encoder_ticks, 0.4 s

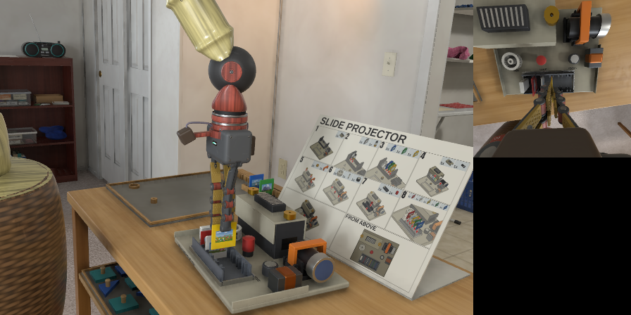R joints 42 7 39 100 0 34 -27, 393 -321 109, -1 1 -100, -26 -97 -1, 2. Torso joints 273. Base. Camera -126 -936 435, 64 73 -24, 76 -65 5
2522,2133,2494,3182,2050,2436,1745,2,273,0,0,2048

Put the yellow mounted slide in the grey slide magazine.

2516,2137,2499,3183,2039,2427,1768,0,273,0,0,2048
